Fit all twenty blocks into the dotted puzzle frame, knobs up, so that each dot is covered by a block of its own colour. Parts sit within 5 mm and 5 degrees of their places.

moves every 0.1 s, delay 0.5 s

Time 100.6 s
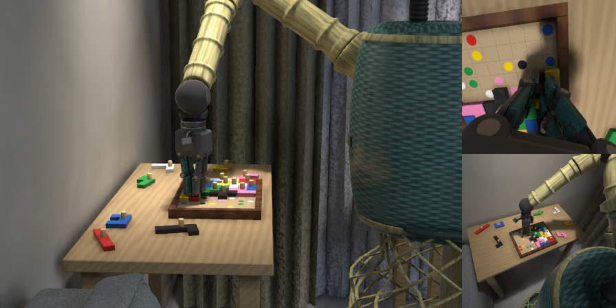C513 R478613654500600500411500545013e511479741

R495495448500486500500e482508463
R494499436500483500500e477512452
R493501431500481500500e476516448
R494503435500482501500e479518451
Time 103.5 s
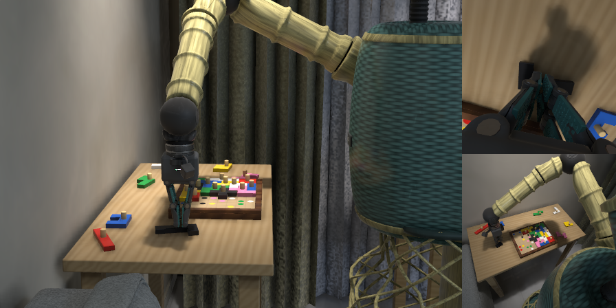C513 R473617604500600500400500500006e494493702

R508490532500540499500
R508497532501541499500e522473506
R508499531501541499500e521475504
R508500531500540500500e522475502
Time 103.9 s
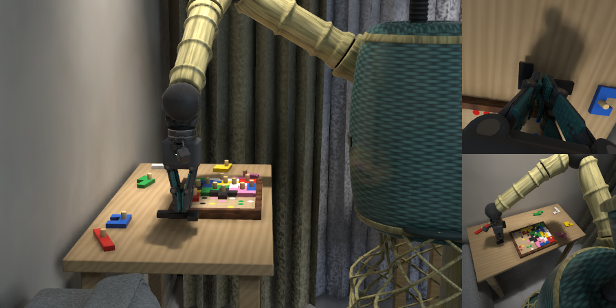C513 R475608609499600500403499524006e500483707

R508500531500540500500
R509500531500540499500
R508502527501536499500e520480494
R506503523501530500500e515485493
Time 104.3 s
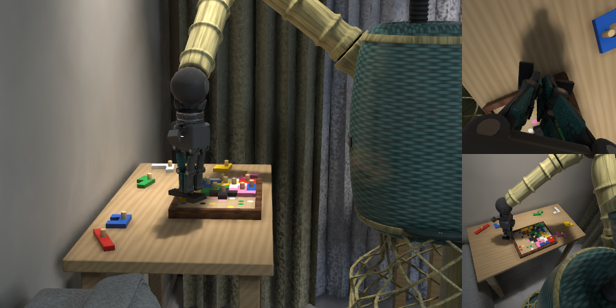C513 R478602623500600500434500575006e510470712

R504503515501519500500e510490494
R502502507500510500500
R501501502
hold
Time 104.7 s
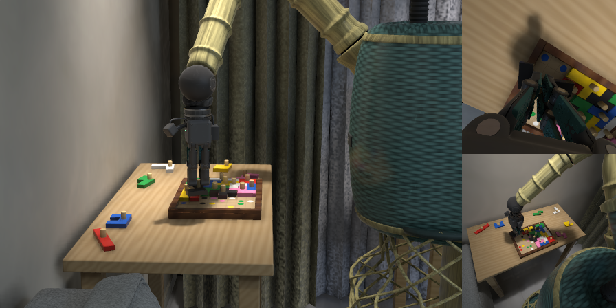C513 R482603637500600499491501600006e520459712

R500500500
hold
R500501500
R500504500
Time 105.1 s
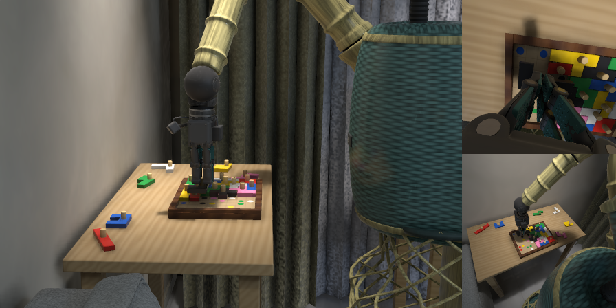C513 R484604644500600500523500597006e525454710

R500508501
R500510501
R500511500
R500510500
R500508500
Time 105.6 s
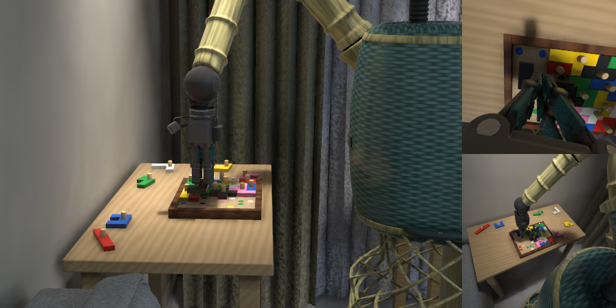C513 R484604644500600500523500597006e525454709

R500507500
R500506500
R499505500
R499504500500499500500
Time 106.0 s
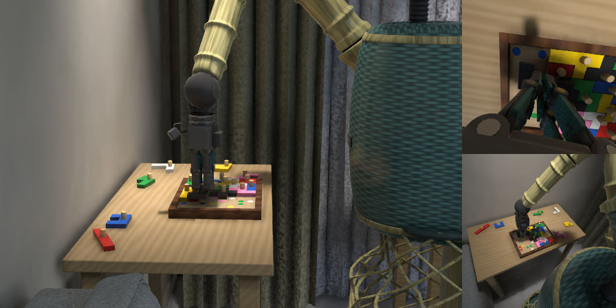C513 R484608645500600500523500597006e523456707

hold
R500501500
hold
hold
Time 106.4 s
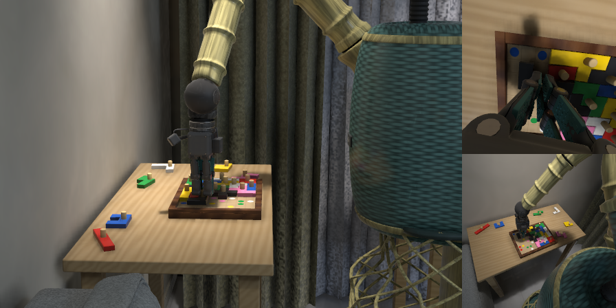C513 R484612645500600500523500597006e522457705

R500500500500500500510
R500500500500500500507
hold
R500500500
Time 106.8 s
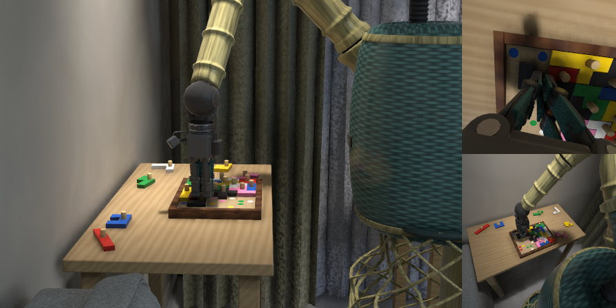C513 R484613645500600500522500597006e521458704

R500499500
R500494500
R500489500e504497510
R501486502500499500500
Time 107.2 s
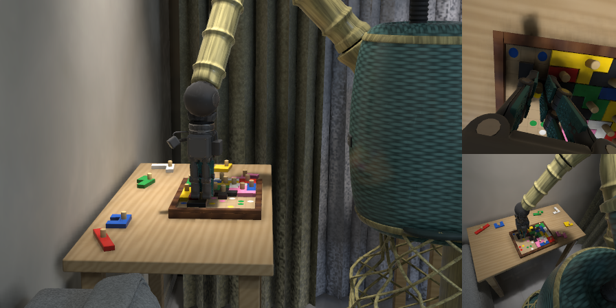C513 R484613645500600500522500597015e521458704

R502487506500497500515
R507492516500491500500
R512497529500484500500
R518499544500476500500e509502550
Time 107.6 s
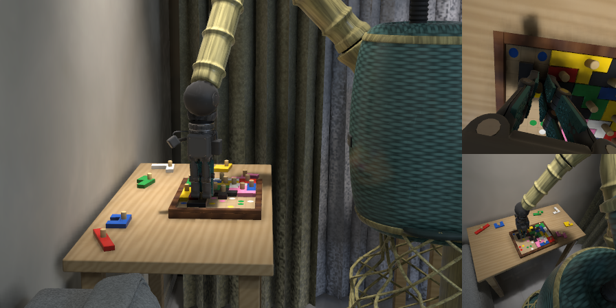C513 R483612645500600500522500597013e521457705

R521500554500470500500e513505564
R523500558500468500500e519507568
R524500558501468500500e524510568
R524500558501468500500e529512569
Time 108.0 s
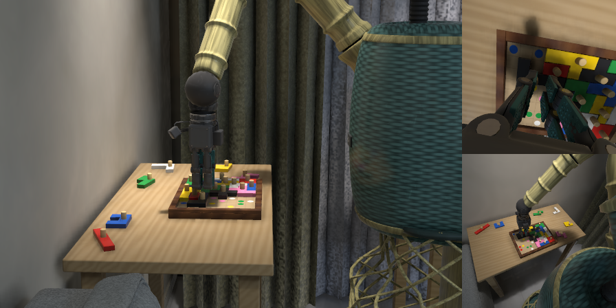C513 R485607648500600500516500599027e524455712

R523500559501467500500e534515569
R523501559501467500500e539518568
R523502557502469500500e543521564
R521504551502472500500
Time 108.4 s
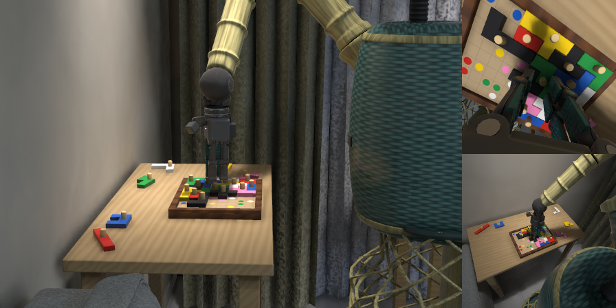C513 R494607670499600499474501597028e531457738

R517506543501476499500
R511506528501484499500
R506504514502492500500e509507511
R502502505502497500500e501502502
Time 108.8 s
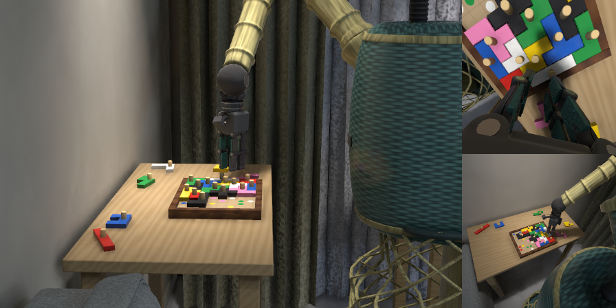C513 R504607696499600499430500572028e546464770

hold
hold
hold
R499505500
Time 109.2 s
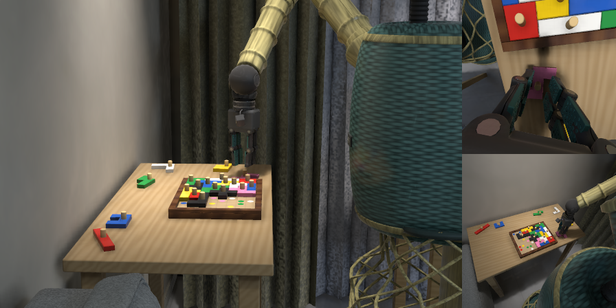C513 R512609714500600498410500543028e562472790

R500512500500500500495
R500515499
R500513499500500500494
R500508500
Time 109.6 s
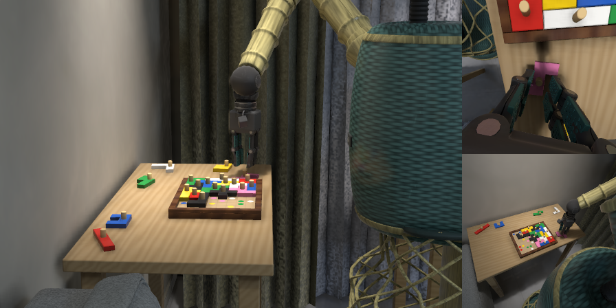C513 R512610716500600500409500541028e563473791

R500504500500500500480
hold
hold
hold
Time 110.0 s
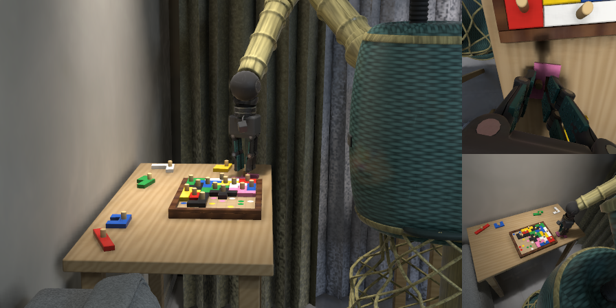C513 R512614716500600500409500541023e559474789

R500499499
R499495496500502500500e501499499
R497488489500506500500e500494495
R494477474500515500500e494482481
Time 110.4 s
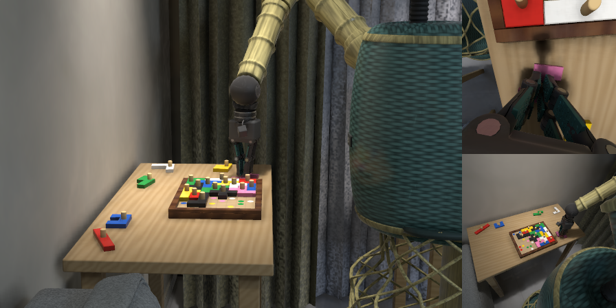C513 R512617716500600500409500541006e557475789

R490468459500524500500e488472465
R487472446500531500500e478468449
R486481439499536500500e469469437
R485491438499537500500e466473429
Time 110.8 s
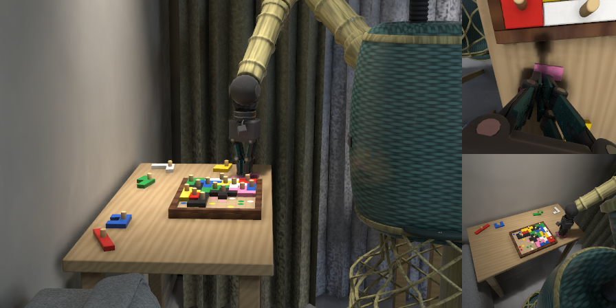C513 R512616715500600500409500542006e557474788

R485497438499537500500e469478427
R486500438499537500500e473483425
R486500438498538500500e478485424
R487502443498534500500e484490431
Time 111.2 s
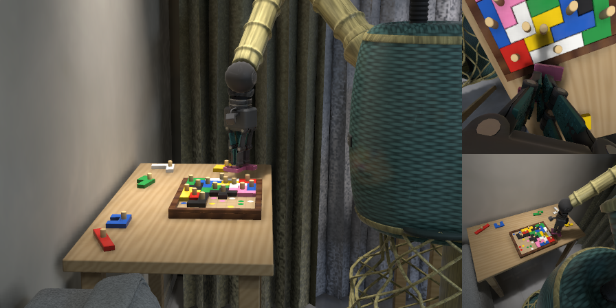C513 R508605699500600501428499570006e551463773

R488504450499529500500e488495440
R492504467499520500500e493498460
R496502483499511501500e496499480
R498501494499505501500e498500494
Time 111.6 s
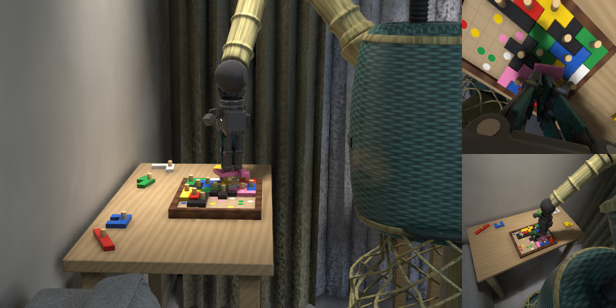C513 R501602672500600502477499597006e537453739

Re500500499
hold
hold
R501503500500498500500
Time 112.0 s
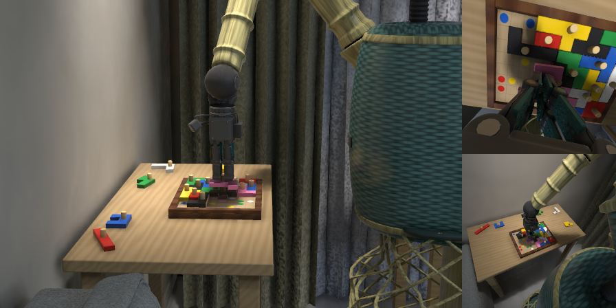C513 R496604651501600501520499598006e532450713

R500508500500497500500
R500511500
R500511500500499500500
R500510500
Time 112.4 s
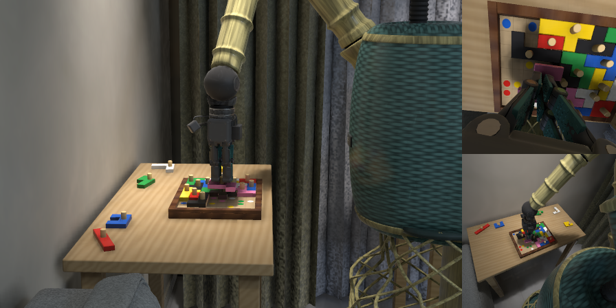C513 R496604650500600500524500597006e531450712

R500508500
R500506500
R501505500
R501505500500501500500
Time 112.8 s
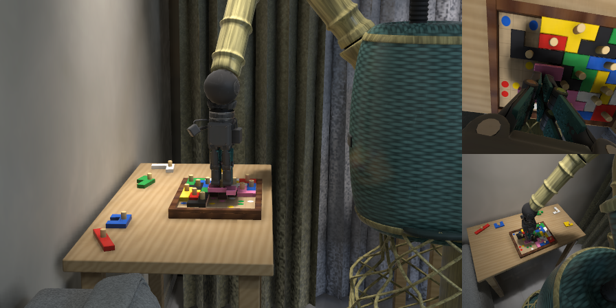C513 R496607650500600500521500598006e529451710

R500505500
R500503500
hold
hold
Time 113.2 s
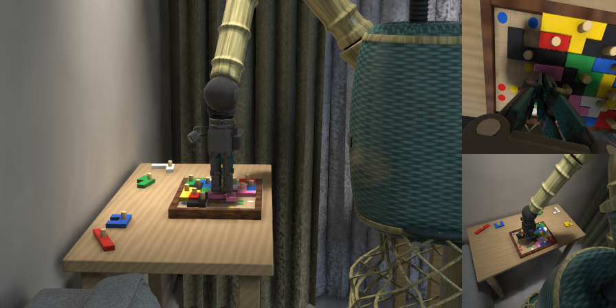C513 R496611650500600500521500598006e527452707

R500501500500500500510
R500501500500500500507
hold
hold
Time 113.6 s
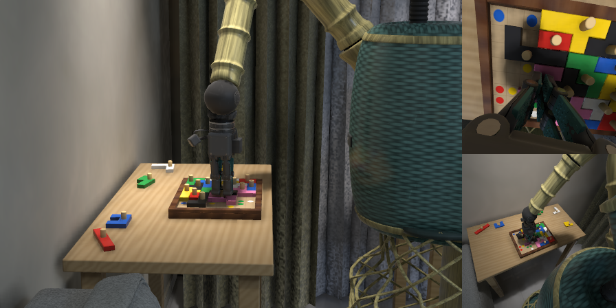C513 R496613650500600500522500598006e526453705

R500496500
R500491500
R500487501
R499485502e507496515
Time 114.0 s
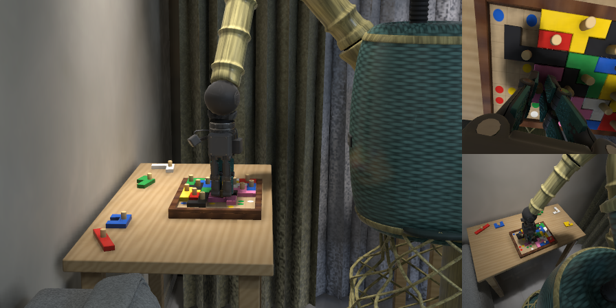C513 R496613650500600500522500598014e526453705

R496489510500498500515e504499522
R490495523500496500500e501503530
R484499537500493500500e500508540
R478500549500491500500e501512552
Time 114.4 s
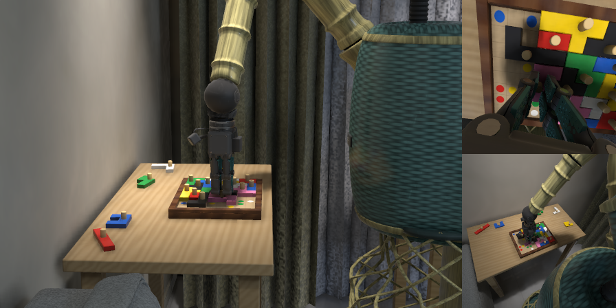C513 R496611650500600500522500598013e527452706

R475501557500490500500e503515558
R475501558501489500500e506517558
R475500557501489500500e509518556
R475499558501489500500e512519553
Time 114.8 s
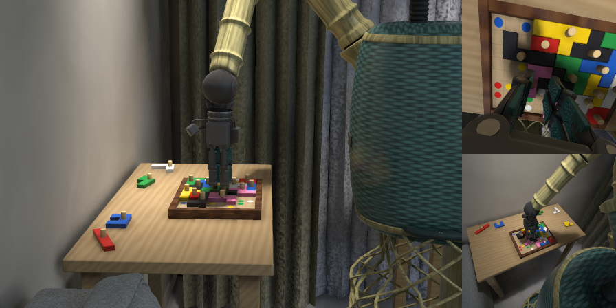C513 R494607655500600500519500598028e529451716

R475500558501489500500e513519549
R475500558501489501500e514521547
R474500558501489501500e514521543
R474500559501489500500e514522539
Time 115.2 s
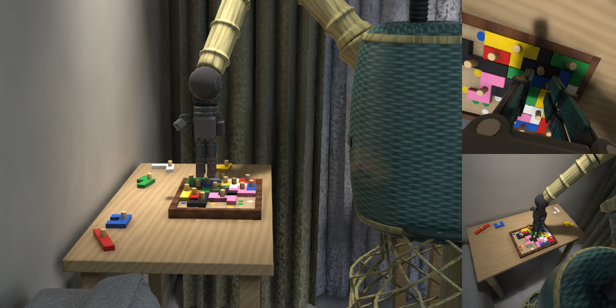C513 R484607679500600499503501600028e531458741

R474500558501489500500e513522536
R474500558501489501500e513522533
R476502554501489501500e510522527
R479506548501491500500e506521521
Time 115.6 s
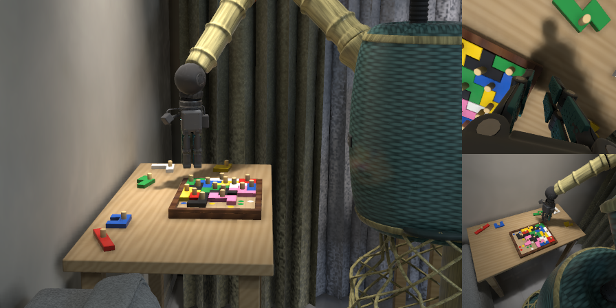C513 R473607704500600499486501599028e537468765

R484507535501493500500e502515514
R491505520501496501500e500508507
R496502508501498501500e499502501
Re499500499
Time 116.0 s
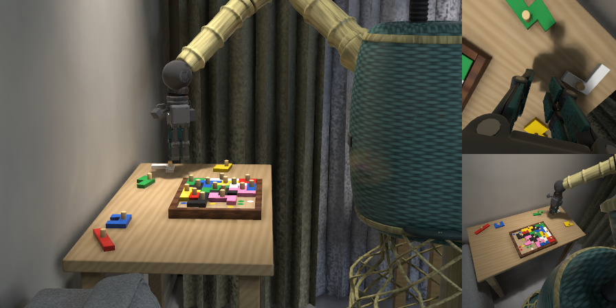C513 R461607730500600499470501595028e543478782

hold
hold
hold
hold
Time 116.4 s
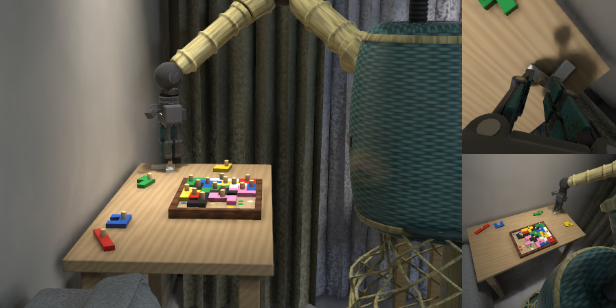C513 R455610746500600499460501592028e545486790

R500499499
R500498499
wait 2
R500500499
hold
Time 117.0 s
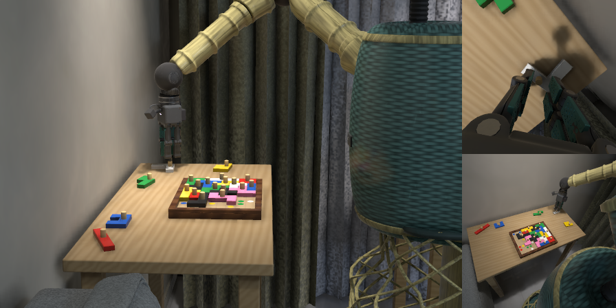C513 R454610747500600500459500591028e545486790

R500501499
R499506499
R499511499500500500495
R500514499
R500514500500500500493
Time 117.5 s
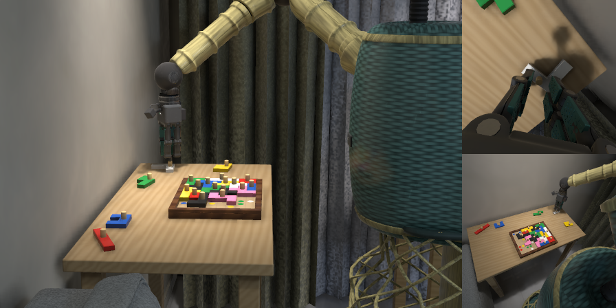C513 R454610746500600500459500591028e545486789

R500509500e496506501
R500504500500500500480e498504501
Re499501500
R500500499
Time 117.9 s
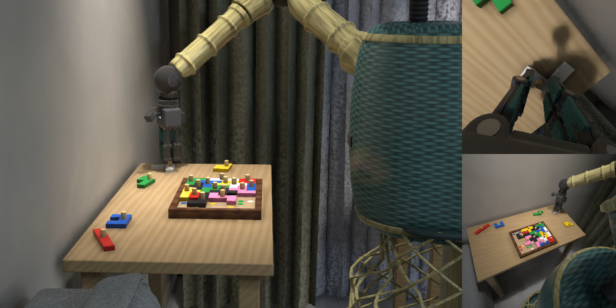C513 R454613746500600500459500591023e543487789

hold
R501499499
R503495496
R506488490
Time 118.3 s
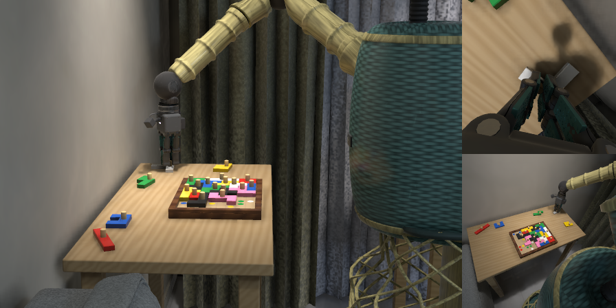C513 R454617746500600500459500591007e541489789

R514476477e510483494
R522467463501501500500e513475490
R529470452501502500500e510472485
R533479445e504473480
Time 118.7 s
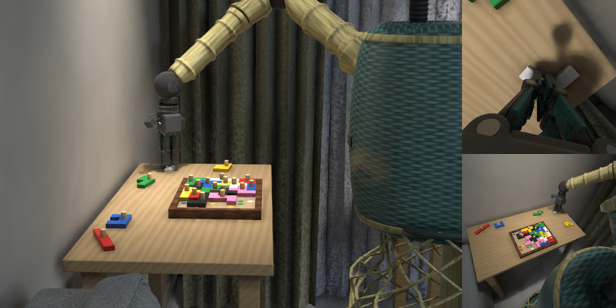C513 R454616746500600500459500591006e541488789

R534490443499501499500e498476475
R535497443499502499500e492478472
R536500441e489479469
R536500441499502499500e488480464
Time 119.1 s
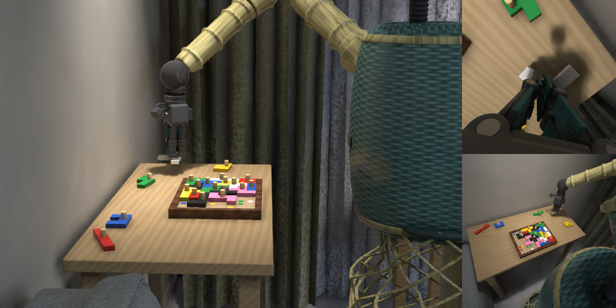C513 R461606734499600501460499592006e545481786

R535500442e488481461
R536500442499501500500e487481458
R536500442499502500500e487481455
R535499442e488482451
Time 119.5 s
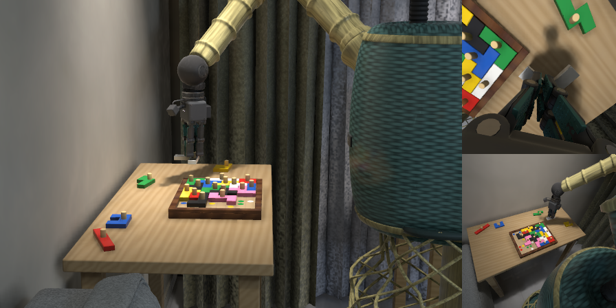C513 R477602709500600501462499593006e545469775

R535500442499501499500e490484448
R535500443499501499500e491486447
R532502448499502499500e493489450
R527504456e494492455
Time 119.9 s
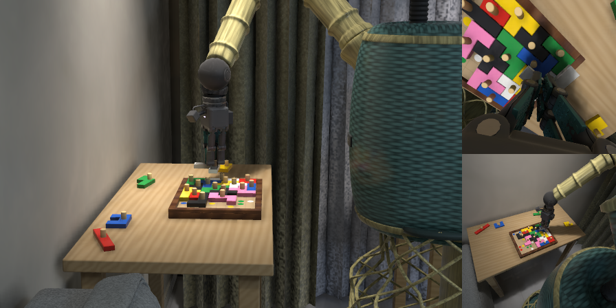C513 R492602684499600501464499593006e539460756

R517504471e495497471
R508503485e496499487
R503502494e497501497
R501500498499500500500e499500500
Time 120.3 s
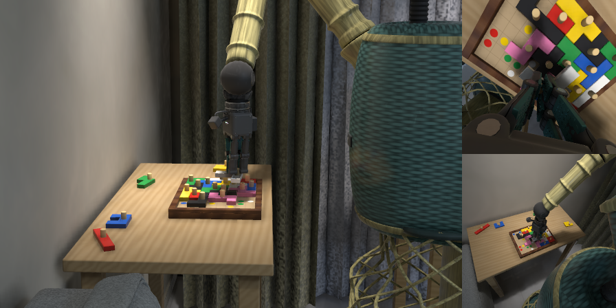C513 R507602660500600501467499594006e535451732

Re500500501
R500500500
hold
hold
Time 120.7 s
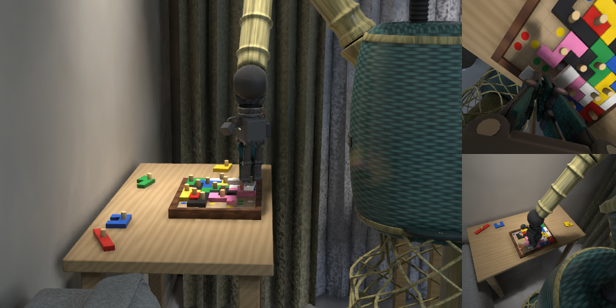C513 R514604649500600501467499595006e533449717

R500500500
R500500501
hold
hold
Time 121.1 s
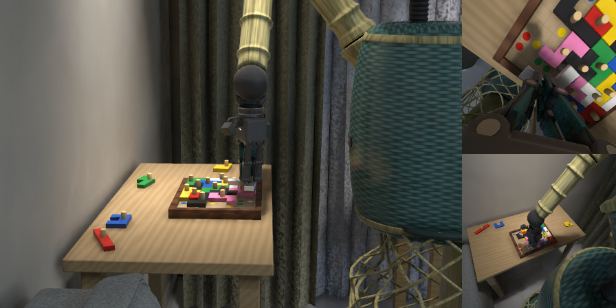C513 R514604649500600500467500595006e533449717

hold
R501504500500497500500
R501509500500494500500
R500512500500495500500
R500511499
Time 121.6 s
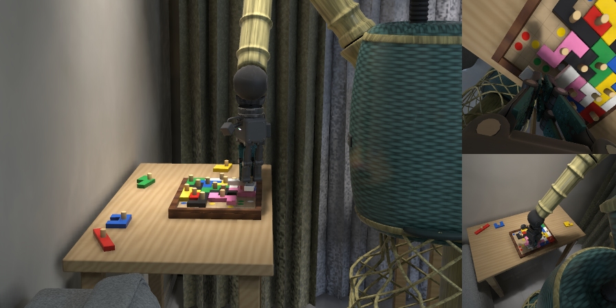C513 R514604649500600500467500595006e533449717

R500509500
R500508500e495503493
R500507500e495503494
R500506500500499500500e497502494
